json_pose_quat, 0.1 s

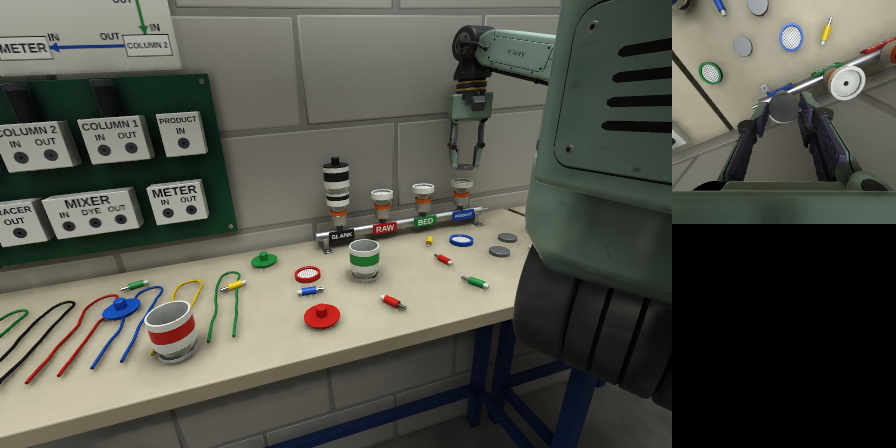R 750 -271 176, -1 1 -100, 43 90 1, 38. Base. Camera 109 229 316, 91 -24 -35, -28 -96 -7
{"arm": {"position": [0.750, -0.271, 0.176], "rotation": [0.005, -0.218, -0.976, -0.004], "gripper": 0.038}, "base": [0.000, 0.000, 0.000]}

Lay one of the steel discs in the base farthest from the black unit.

{"arm": {"position": [0.767, -0.281, 0.171], "rotation": [0.000, -0.233, -0.973, -0.002], "gripper": 0.034}}
